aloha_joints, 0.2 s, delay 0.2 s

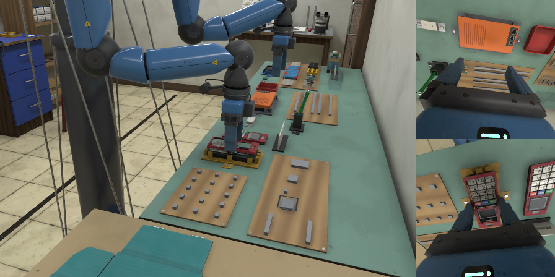R joints -27 -3 99 0 -96 24, 380 -63 44, 0 0 -100, -6 100 0, 57. L joints 27 4 109 0 -112 -27, 407 383 137, 0 0 -100, 0 100 0, 94. Torso joints 775. Base. Camera 608 -871 440, -31 85 -42, 93 35 2
[0.472, 0.062, 1.895, -0.001, -1.957, -0.473, 1.00, -0.471, -0.054, 1.730, -0.001, -1.679, 0.415, 0.61, 0.775, 0.000, 0.000, 0.000]

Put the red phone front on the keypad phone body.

[0.471, 0.065, 1.890, -0.001, -1.956, -0.472, 1.00, -0.470, -0.049, 1.663, 0.000, -1.618, 0.423, 0.50, 0.775, 0.000, 0.000, 0.000]
